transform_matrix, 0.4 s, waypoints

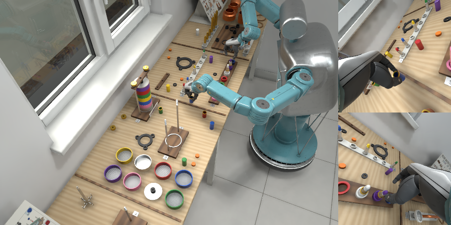R 466 -85 113, 0 0 -100, 81 -59 -1, 25, tips 15 19 124, 15 74 125, 6 44 74. L 657 258 79, 0 -1 -100, -75 66 0, 7, tips 15 -32 124, 15 -64 125, 6 -44 69. Base. Camera 541 1281 1177, 15 -63 -76, -98 -17 -5
right matrix: 0.591 0.807 -0.005 0.466 0.807 -0.591 0.005 -0.085 0.001 -0.006 -1.000 0.113; gripper: 0.025; thumb: 0.015 0.019 0.124; index: 0.015 0.074 0.125; middle: 0.006 0.044 0.074
left matrix: -0.662 -0.750 0.001 0.657 -0.750 0.662 -0.005 0.258 0.004 -0.004 -1.000 0.079; gripper: 0.007; thumb: 0.015 -0.032 0.124; index: 0.015 -0.064 0.125; middle: 0.006 -0.044 0.069
base: 0.000 0.000 0.000

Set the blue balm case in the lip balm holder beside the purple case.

right matrix: 0.684 0.729 -0.005 0.514 0.729 -0.684 0.007 -0.159 0.001 -0.008 -1.000 0.125; thumb: 0.015 0.018 0.124; index: 0.016 0.074 0.125; middle: 0.006 0.044 0.073
left matrix: -0.680 -0.733 -0.007 0.633 -0.733 0.680 -0.003 0.170 0.007 0.003 -1.000 0.112; gripper: 0.000; thumb: 0.016 -0.047 0.119; index: 0.018 -0.049 0.120; middle: 0.006 -0.044 0.064
